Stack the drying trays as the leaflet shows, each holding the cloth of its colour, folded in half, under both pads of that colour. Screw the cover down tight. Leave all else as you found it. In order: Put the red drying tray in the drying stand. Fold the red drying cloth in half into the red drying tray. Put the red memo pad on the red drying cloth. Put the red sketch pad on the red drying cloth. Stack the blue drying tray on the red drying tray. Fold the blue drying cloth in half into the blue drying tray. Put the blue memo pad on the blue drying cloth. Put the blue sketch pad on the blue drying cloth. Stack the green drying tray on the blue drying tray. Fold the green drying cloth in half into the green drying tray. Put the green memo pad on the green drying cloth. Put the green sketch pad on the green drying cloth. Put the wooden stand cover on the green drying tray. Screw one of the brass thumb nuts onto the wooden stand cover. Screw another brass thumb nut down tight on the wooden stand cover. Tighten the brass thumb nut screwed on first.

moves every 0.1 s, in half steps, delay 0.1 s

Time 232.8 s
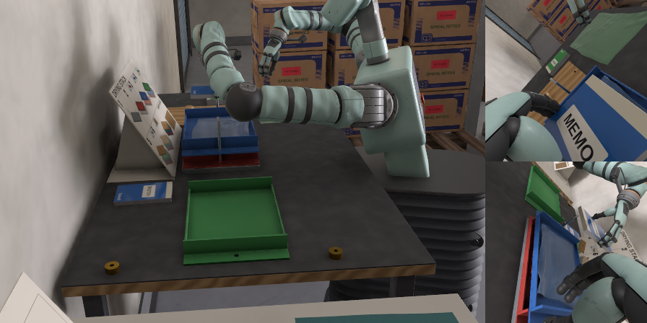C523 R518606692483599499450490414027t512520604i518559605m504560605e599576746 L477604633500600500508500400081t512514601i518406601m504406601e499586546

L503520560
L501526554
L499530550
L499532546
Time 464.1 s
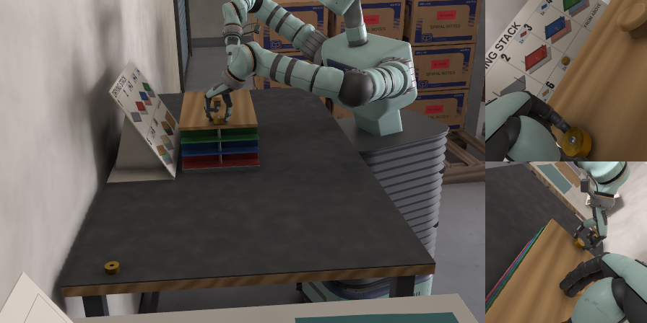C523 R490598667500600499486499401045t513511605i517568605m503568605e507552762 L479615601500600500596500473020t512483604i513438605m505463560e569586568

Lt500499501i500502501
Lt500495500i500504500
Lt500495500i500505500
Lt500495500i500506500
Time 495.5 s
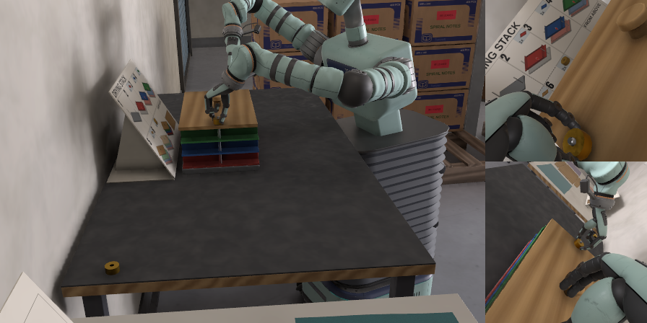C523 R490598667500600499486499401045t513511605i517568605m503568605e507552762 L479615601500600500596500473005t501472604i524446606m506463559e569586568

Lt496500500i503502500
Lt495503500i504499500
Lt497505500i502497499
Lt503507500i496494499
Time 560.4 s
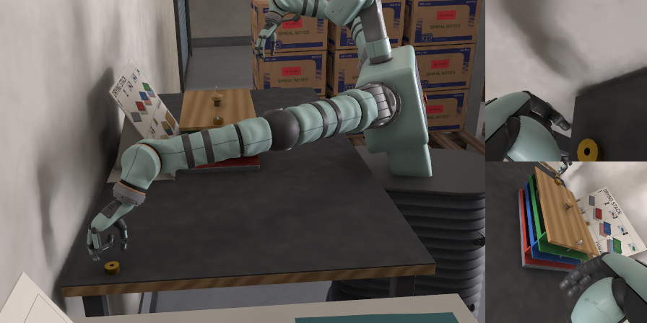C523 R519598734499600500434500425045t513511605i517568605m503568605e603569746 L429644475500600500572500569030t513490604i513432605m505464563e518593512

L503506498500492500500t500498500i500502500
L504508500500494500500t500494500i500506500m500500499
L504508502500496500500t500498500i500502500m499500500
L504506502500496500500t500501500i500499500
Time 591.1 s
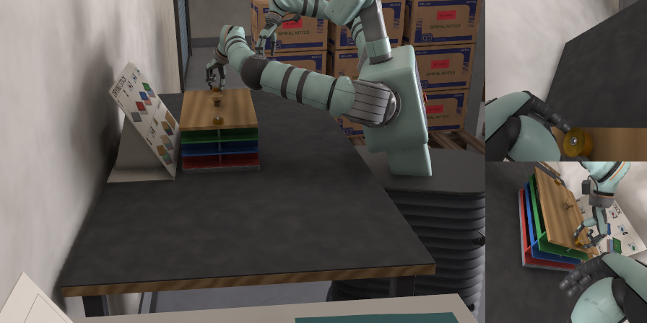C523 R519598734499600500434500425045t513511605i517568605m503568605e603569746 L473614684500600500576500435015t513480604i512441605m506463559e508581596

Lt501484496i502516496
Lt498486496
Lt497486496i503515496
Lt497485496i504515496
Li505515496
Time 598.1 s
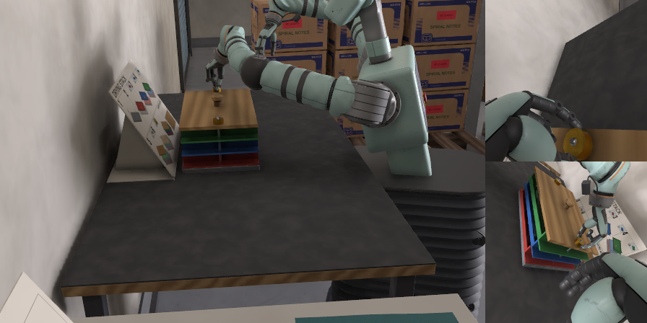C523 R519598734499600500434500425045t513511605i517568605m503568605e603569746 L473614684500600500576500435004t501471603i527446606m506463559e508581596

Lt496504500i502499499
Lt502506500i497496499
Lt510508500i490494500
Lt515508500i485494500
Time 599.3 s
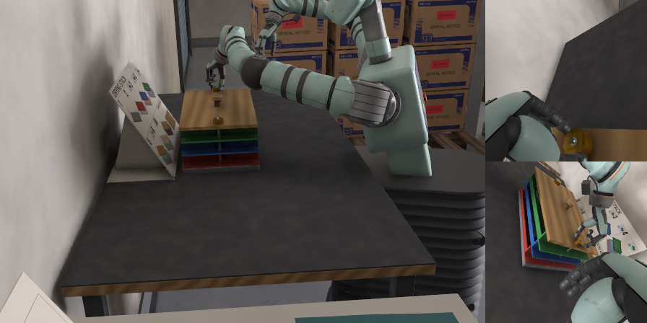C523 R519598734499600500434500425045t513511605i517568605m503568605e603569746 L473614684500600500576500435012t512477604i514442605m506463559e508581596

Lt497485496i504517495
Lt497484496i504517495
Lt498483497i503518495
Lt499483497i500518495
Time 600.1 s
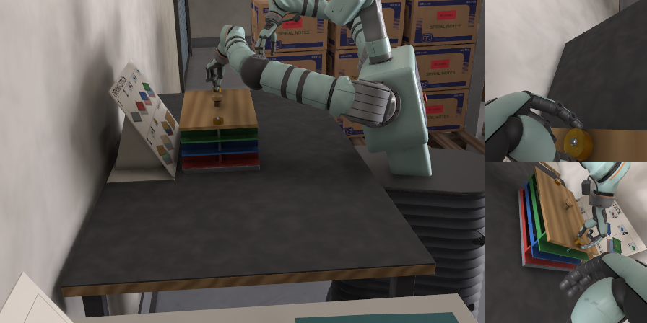C523 R519598734499600500434500425045t513511605i517568605m503568605e603569746 L473614684500600500576500435006t498472604i528445606m506463559e508581596

L502498496t499505500i499498499
Lt507508500i493495500
Lt514508500i486494500
Lt516506500i485496500
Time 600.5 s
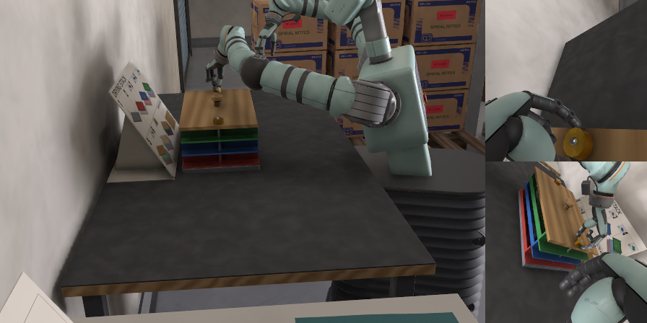C523 R519598734499600500434500425045t513511605i517568605m503568605e603569746 L473615684500600500576500435015t504479604i522441605m506463559e508581596

Lt511501500i490501500
Lt505493499i497508499
Lt502486497i501515497
Lt501484496i502516496
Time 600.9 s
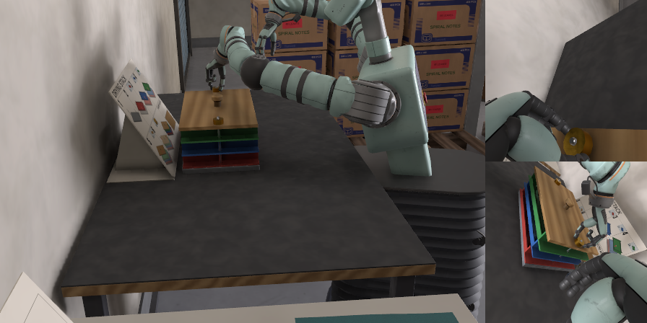C523 R519598734499600500434500425045t513511605i517568605m503568605e603569746 L473615684500600500576500435013t514478604i512443605m506463559e508581596

Lt497486496
Li503515496
Lt497486497i504515496
Lt497485496i505516495
Lt497484496i504516495
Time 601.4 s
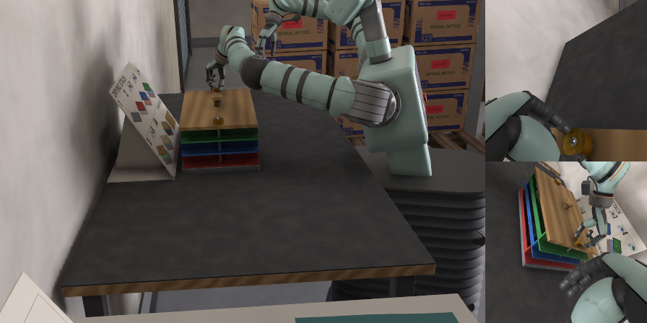C523 R519598734499600500434500425045t513511605i517568605m503568605e603569746 L473615684500600500576500435012t510477604i515443605m506463559e508581596

Lt499483497i503517495
Lt500483497i501517495
Lt502483498i500518496
Li497517495
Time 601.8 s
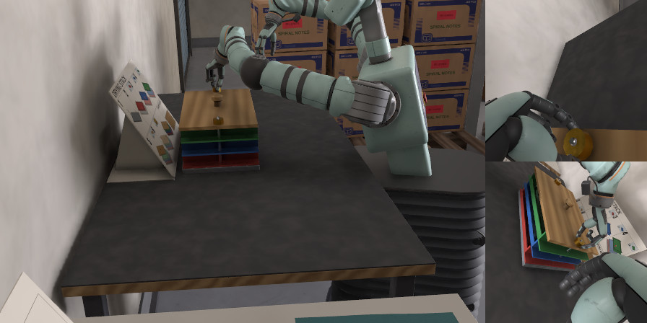C523 R519598734499600500434500425045t513511605i517568605m503568605e603569746 L473615684500600500576500435006t502473603i523445605m506463559e508581596

Lt496501500i503503499
Lt495504500i503500499
Lt497506500i502499499
Lt503508501i496496500
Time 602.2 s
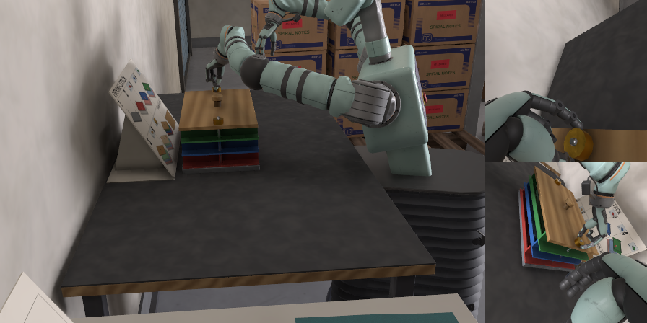C523 R519598734499600500434500425045t513511605i517568605m503568605e603569746 L473615684500600500576500435006t497473603i528446605m506463559e508581596

Lt511509500i489493500
Lt516507500i485494500
Lt513503500i488498500
Lt507496499i494505499
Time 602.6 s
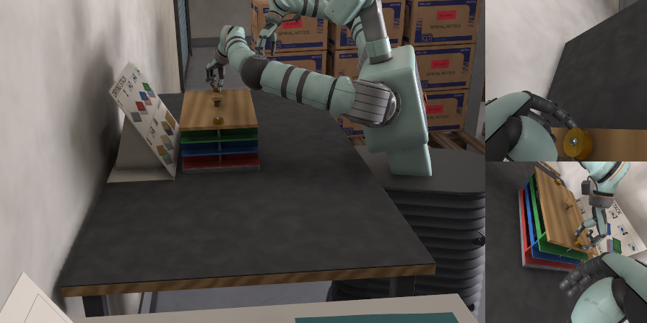C523 R519598734499600500434500425045t513511605i517568605m503568605e603569746 L473615684500600500576500435018t509481604i516439605m506463559e508581596

Lt503488498i499513498
Lt502484496i502516496
Lt498486497i502515497
Lt498486496i503515496
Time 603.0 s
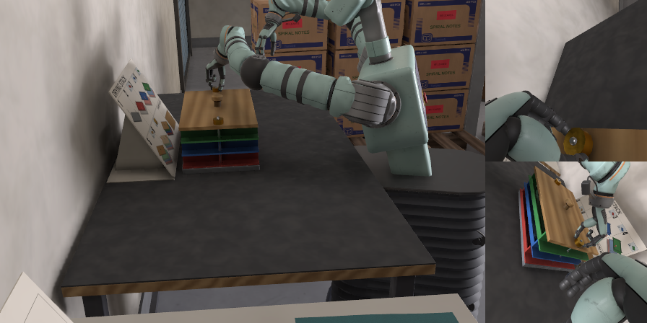C523 R519598734499600500434500425045t513511605i517568605m503568605e603569746 L473615684500600500576500435013t513478604i512443605m506463559e508581596

Lt498486496i504515496
Lt497485496
Lt498484496i504516495
Lt499483497i504516495
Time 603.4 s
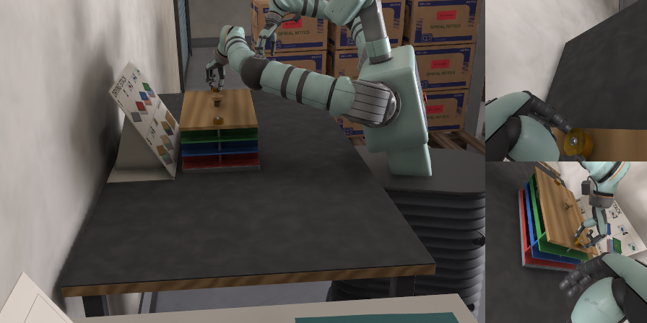C523 R519598734499600500434500425045t513511605i517568605m503568605e603569746 L473615684500600500576500435011t508477603i516443606m506463559e508581596

Lt500483497i503517495
Li500517495
Lt503485497i497517495
Lt497500501i502504500
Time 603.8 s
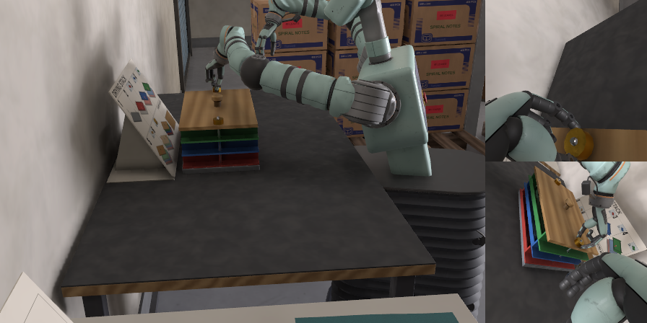C523 R519598734499600500434500425045t513511605i517568605m503568605e603569746 L473615684500600500576500435004t501471603i524446605m506463559e508581596

Lt495503501i504501500
Lt496505501i503500500
Lt501506500i499497499
Lt509508500i492494499
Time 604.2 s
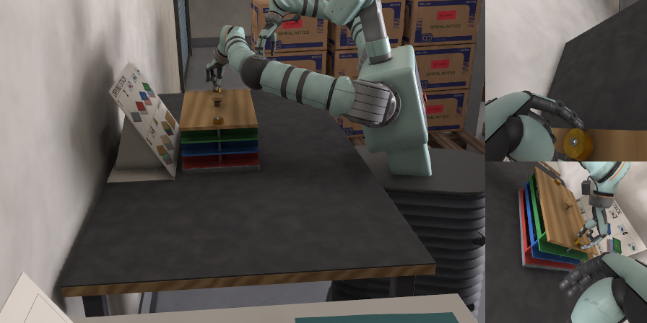C523 R519598734499600500434500425045t513511605i517568605m503568605e603569746 L473615684500600500576500435008t496474604i529446606m506463559e508581596

Lt515508500i486493500
Lt515506500i486495500
Lt510499499i492502499
L502498496t504491498i497510498
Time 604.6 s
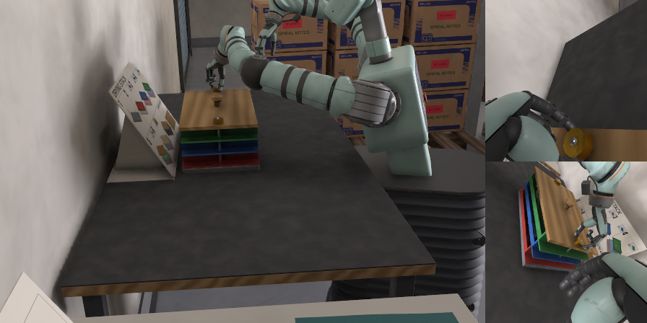C523 R519598734499600500434500425045t513511605i517568605m503568605e603569746 L473615684500600500576500435019t512482604i514439605m506463559e508581596

Lt501485497i501516497
Lt497485497i502516497
hold
Lt498486496i504515496
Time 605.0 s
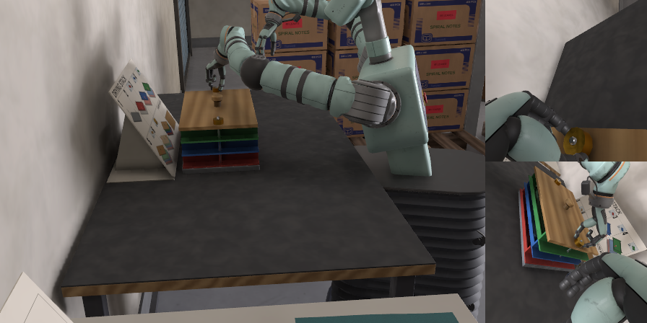C523 R519598734499600500434500425045t513511605i517568605m503568605e603569746 L473615684500600500576500435012t512478604i512443605m506463559e508581596

Lt498486496
Lt498485496i504516495
Lt499484497i504516495
Lt500484497i503517495
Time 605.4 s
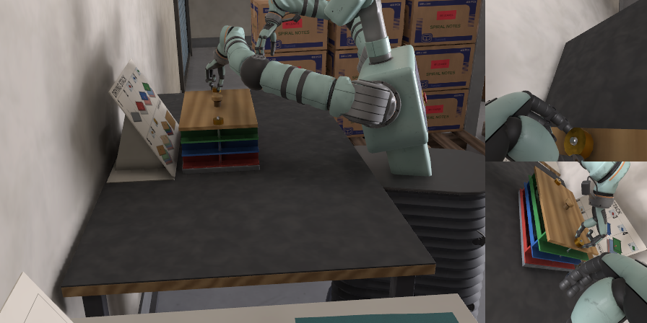C523 R519598734499600500434500425045t513511605i517568605m503568605e603569746 L473615684500600500576500435010t507476603i517443605m506463559e508581596

Lt501484497
Lt503484498i498517495
Lt497500501i503505500
Lt496502501i504502500
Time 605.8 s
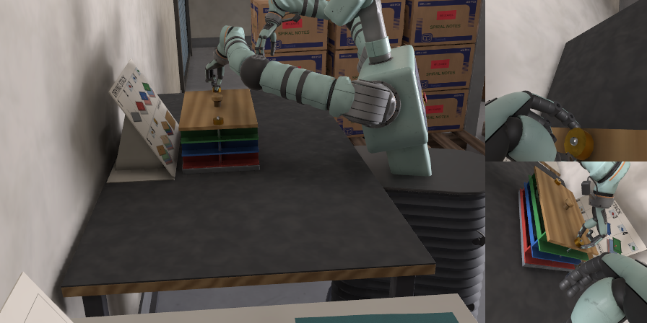C523 R519598734499600500434500425045t513511605i517568605m503568605e603569746 L473615684500600500576500435004t500470603i525446606m506463559e508581596

Lt496504500i504500499
Lt499505500i501499499
Lt505508500i494495500
Lt512509500i487493500
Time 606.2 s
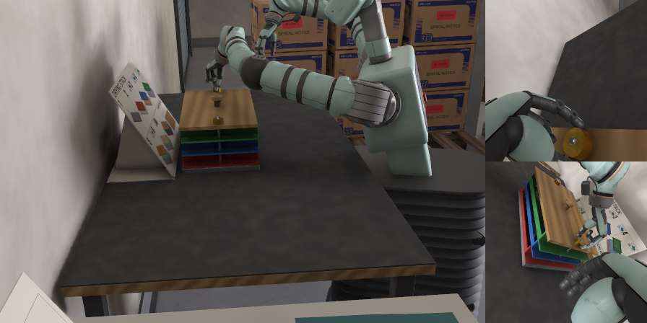C523 R519598734499600500434500425045t513511605i517568605m503568605e603569746 L473615684500600500576500435009t497475604i529445605m506463559e508581596

Lt515507500i484495500
Lt512502499i489499499
Lt507494499i496507499
Lt503486498i501514498
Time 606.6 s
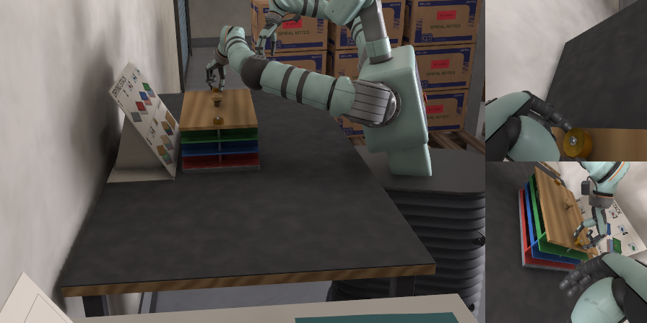C523 R519598734499600500434500425045t513511605i517568605m503568605e603569746 L473615684500600500576500435018t513481604i512440605m506463559e508581596

Lt501484497i502516497
Lt497486496i502515496
Lt497486496i503515496
Lt497486496
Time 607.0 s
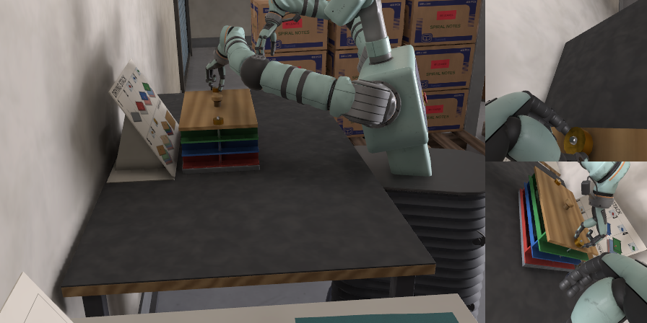C523 R519598734499600500434500425045t513511605i517568605m503568605e603569746 L473615684500600500576500435012t512478604i512443605m506463559e508581596

Lt498485496i504516495
Lt498484496i504516495
Lt499484497i504516495
Lt500483497i502517495
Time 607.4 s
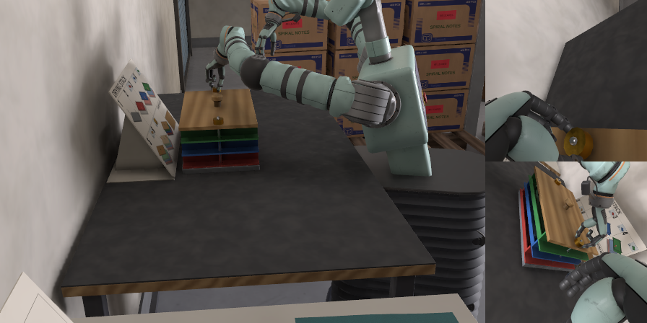C523 R519598734499600500434500425045t513511605i517568605m503568605e603569746 L473615684500600500576500435010t506475603i518443606m506463559e508581596

Lt502484498i500517495
Lt504485498i498517495
Lt497501501i503503500
Lt495505501i504500500
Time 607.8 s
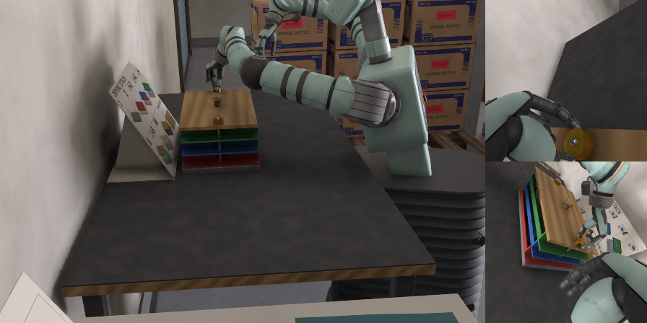C523 R519598734499600500434500425045t513511605i517568605m503568605e603569746 L473615684500600500576500435002t500469603i526446605m506463559e508581596

Lt496507501
Lt502508500i497496499
Lt510508500i490494500
Lt516508500i485494500
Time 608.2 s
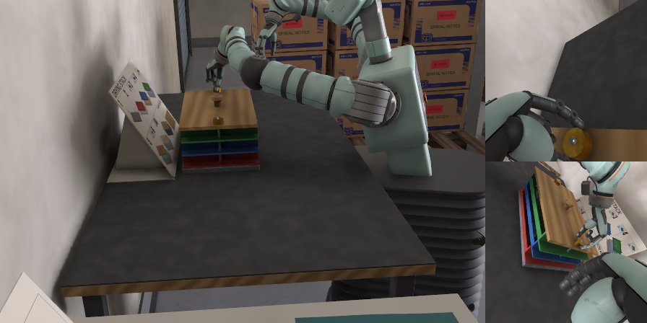C523 R519598734499600500434500425045t513511605i517568605m503568605e603569746 L473615684500600500576500435011t498476604i527443605m506463559e508581596

Lt514504500i487497500
Lt508497499i493504499
Lt504489498i499511498
Lt502484496i502516497
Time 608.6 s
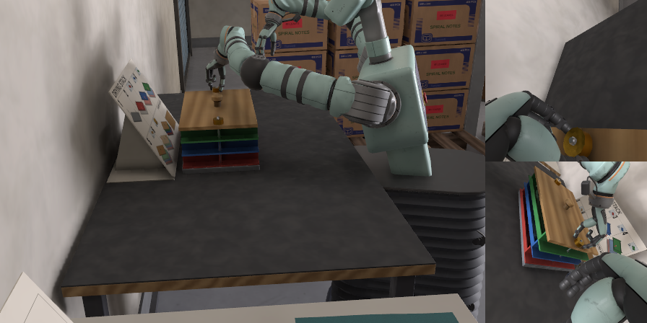C523 R519598734499600500434500425045t513511605i517568605m503568605e603569746 L473615684500600500576500435016t513480604i512441605m506463559e508581596

Lt498485496i502515496
Li502515496
Lt497486496i503515496
Lt498485496i504515495
